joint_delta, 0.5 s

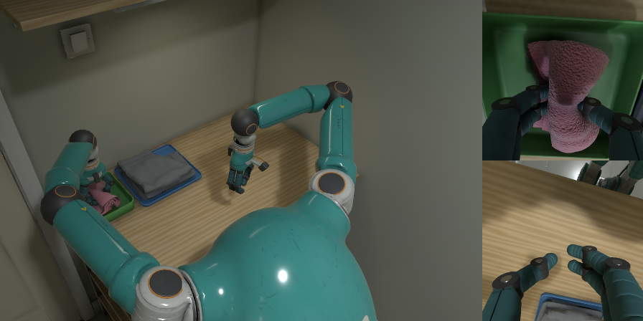R joints 115 78 -69 136 108 -89 -25, 349 -170 953, 0 -1 -100, -35 94 -1, 12, tips 0 -15 146, 12 14 146, -12 14 147. L joints 114 42 -96 53 -74 78 -54, 660 169 834, 0 1 -100, 6 -100 -1, 21, tips 0 23 145, 12 -16 146, -12 -16 146. Torso joints 399. Base. Camera -296 373 1820, 57 -47 -67, -61 -79 4

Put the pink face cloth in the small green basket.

R501499500499500499500499t500500500i500500500m500500500 L497499500498500497498531t500515500i500479501m500479500 B500500500
